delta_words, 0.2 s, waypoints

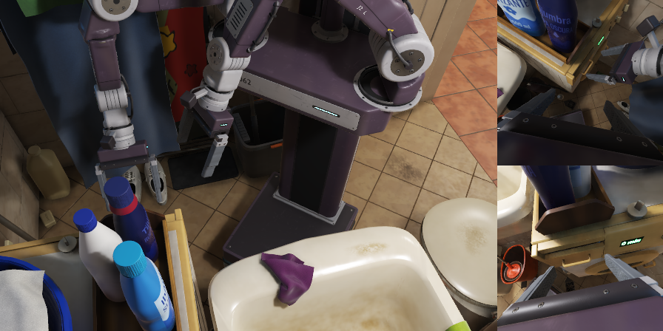R -285 917 603, 12 82 -56, -98 0 -22, 110. L -126 789 647, -33 92 -21, -54 0 84, 110. Camera 1760, 0 79 61, 100 0 0

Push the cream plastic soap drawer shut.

R left 17 up 48 away 2 tipaway 0 L near 1 tipaway 0
